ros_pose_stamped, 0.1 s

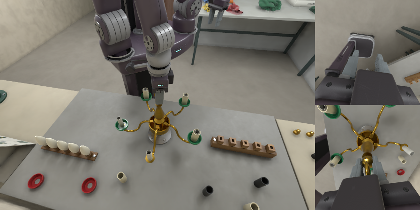R 311 -172 275, -2 -1 -100, 86 -51 -2, 26. L 73 412 330, 0 0 -100, 100 -5 0, 42. Base. Camera 612 -390 670, -53 37 -76, 60 80 -3
right_pose: {position: {x: 0.3109, y: -0.1716, z: 0.2750}, orientation: {x: -0.869, y: -0.495, z: 0.013, w: 0.003}}
right_gripper: {position: 0.0256}
left_pose: {position: {x: 0.0726, y: 0.4121, z: 0.3296}, orientation: {x: 0.726, y: 0.688, z: -0.002, w: 0.000}}
left_gripper: {position: 0.0422}
base: {forward: 0.0000, left: 0.0000, turn_left: 0.000}

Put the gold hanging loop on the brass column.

right_pose: {position: {x: 0.3106, y: -0.1716, z: 0.2753}, orientation: {x: -0.868, y: -0.497, z: 0.013, w: 0.003}}
right_gripper: {position: 0.0000}
left_pose: {position: {x: 0.0724, y: 0.4120, z: 0.3296}, orientation: {x: 0.726, y: 0.688, z: -0.002, w: 0.000}}
